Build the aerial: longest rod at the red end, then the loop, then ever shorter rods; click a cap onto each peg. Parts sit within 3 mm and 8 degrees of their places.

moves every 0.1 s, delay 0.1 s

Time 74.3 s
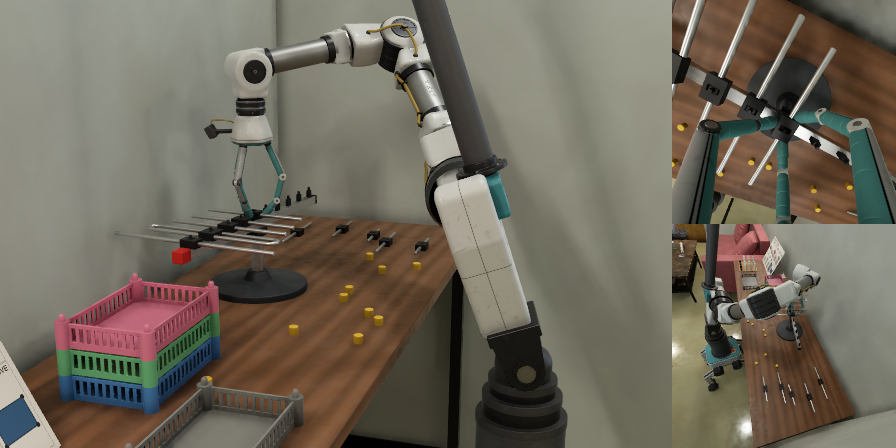C514 R457605704500600500542500591028t500485698i521510699m480510699e535521746

hold
hold
Rt500513496i478488492m522487492
Rt500505499i491495498m509495498
Rt500499500i500501500m500501500
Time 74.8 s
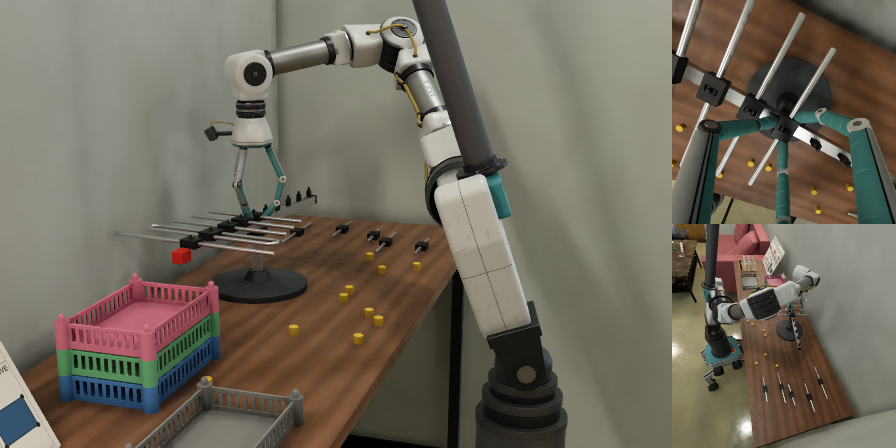C514 R457606704500600500542500591029t500484698i521510699m479510699e535521746

Ri501501500m499501500
Rt500499500i501501500m499501500
R501500499t500498500i501501500m498501500
Rt500494500i504502500m496502500
Rt500492500i504504500m496503500
Rt500493501i501503500m499502500
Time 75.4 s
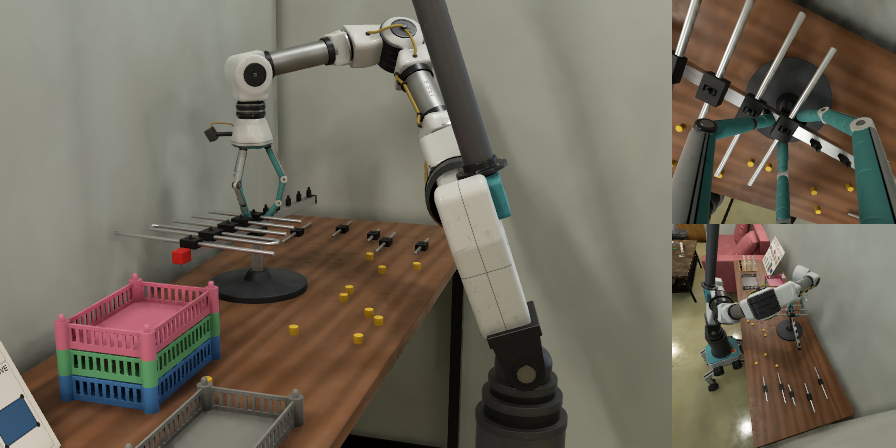C514 R457606704500600500542500591042t500476699i526513699m474513699e535522747

Ri498501500m502501500
Rm502500500
R500497498t500497500
R500494498
R500488498t500497501
R501482499t500494501i502501500m498501500
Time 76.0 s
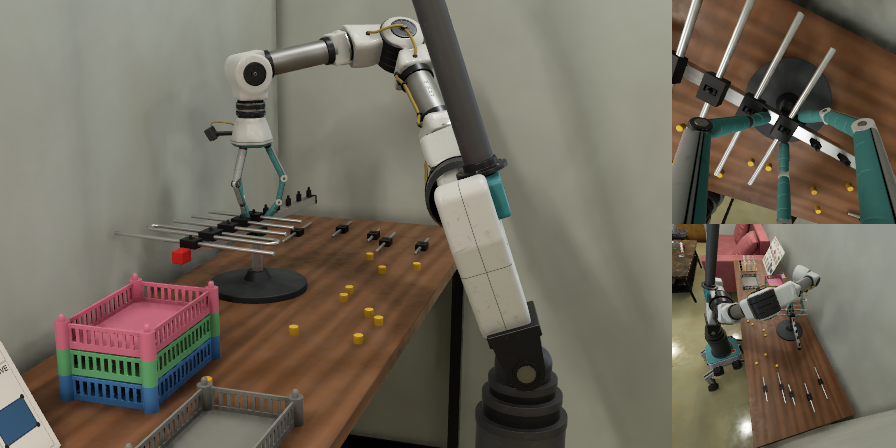C514 R457605704500600500542500591043t500473699i524514699m476514699e535521746

R502474507t500492501i503502500m497502500
R504468518501501500500
R508469537501507500500t500499500
R511475553500514500500t500502499
R513484565500520500500
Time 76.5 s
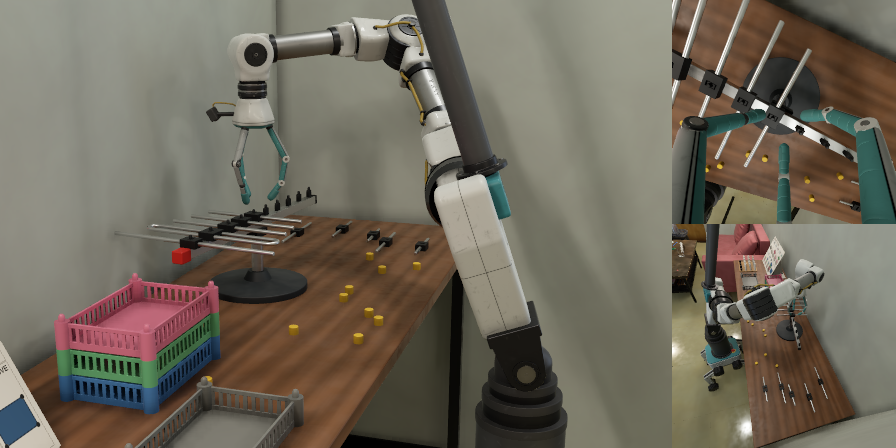C514 R458595713500600500547500588052t500467700i527516699m473516699e541521748

R514492571500523500500t500501500
R514498572501525500500
R514502573501525500500
R515505573501525500500
R514508573501525500500
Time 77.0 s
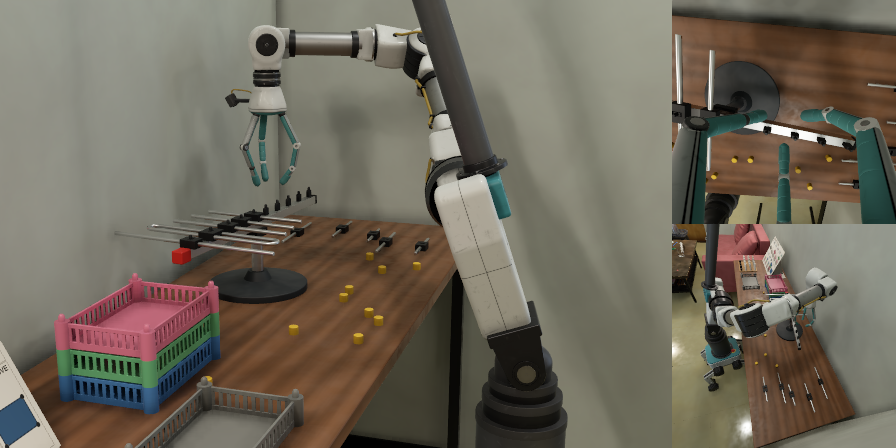C514 R463594742500600499573501568051t500468700i527516699m473516699e553529756

R515510572501525500500
R514511572501525500500e511523515
R514513571501525499500e508523514
R514515571501525499500e504521512
R514517571501525499500
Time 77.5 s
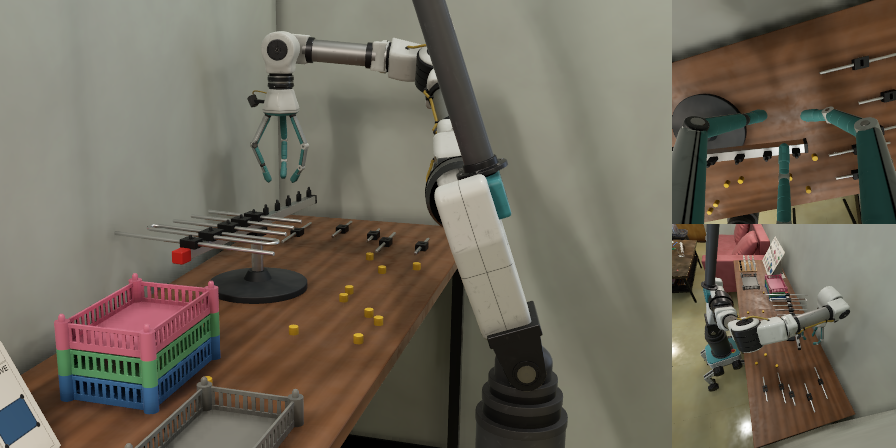C514 R469599771500600499592501540051t500468700i527516699m473516699e558537762

R514518570501525500500
R514520570501525500500
R514523569501525500500
R514525568501525500500
R514527567501525500500
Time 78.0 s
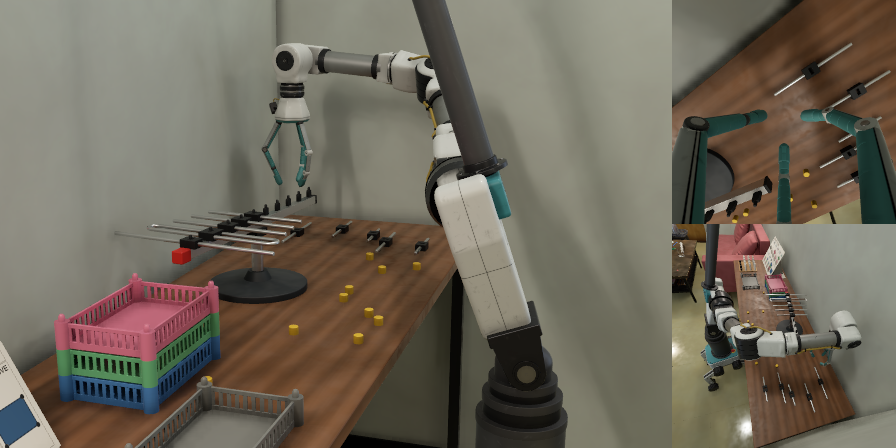C514 R474609801500600499600500503051t500468700i527516699m473516699e558544765

R513530566502525500500
R513534564502525500500
R512540560502523500500
R512544553501520500500
R509542539501513500500
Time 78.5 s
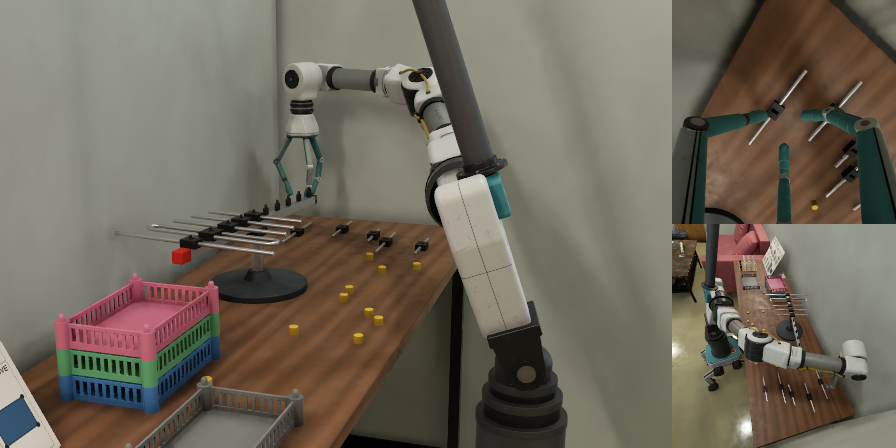C514 R479622824500600499597500474051t500468700i527516699m473516699e550551768

R506536525501507500500
R504524512
hold
hold
hold
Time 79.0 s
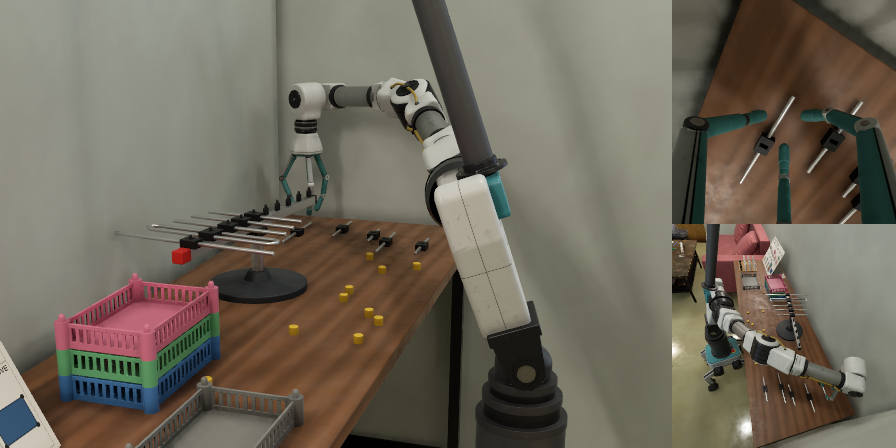C514 R480632831500600500595500468051t500468700i527516699m473516699e547556769

hold
R501488495
R499477490
R494470480
R489473469
R486490463
